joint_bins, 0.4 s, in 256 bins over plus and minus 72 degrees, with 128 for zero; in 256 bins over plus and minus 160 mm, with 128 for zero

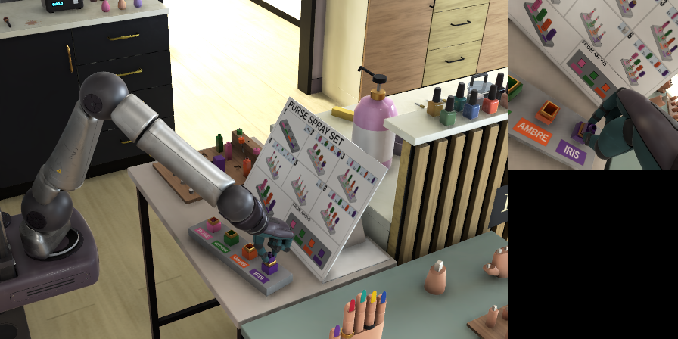R joints 38 30 -7 94 52 46 -91, 506 -279 70, 0 1 -100, 97 22 1, 3, tips 15 34 123, 16 59 125, 6 45 63, -10 43 56, -22 42 51. Torso joints 558. Base. Camera -84 -1344 1033, 39 76 -51, 89 -45 1

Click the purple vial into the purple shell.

127 125 127 127 125 131 132 43 127 112 131 126 144 131 128 127 130 128 127 131 128 128 130 128 128 128 128
